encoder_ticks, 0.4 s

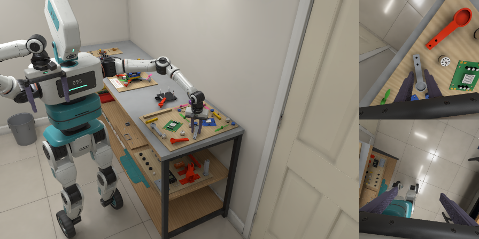R joints 155 42 -113 106 -39 102 -121, 318 -194 403, 0 0 -100, 0 -100 0, 128. L joints 97 55 -120 61 -83 78 -50, 500 531 34, -11 15 -98, -82 -58 0, 32. Torso joints 395. Base. Camera 1452 -514 1020, -61 58 -54, 67 74 3
3815,2531,765,3253,1599,3206,672,128,3148,2672,685,2743,1104,2932,1482,32,395,0,0,2048

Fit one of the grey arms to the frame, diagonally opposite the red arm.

3815,2531,765,3253,1599,3206,672,128,3141,2671,686,2740,1104,2926,1481,32,395,0,0,2048
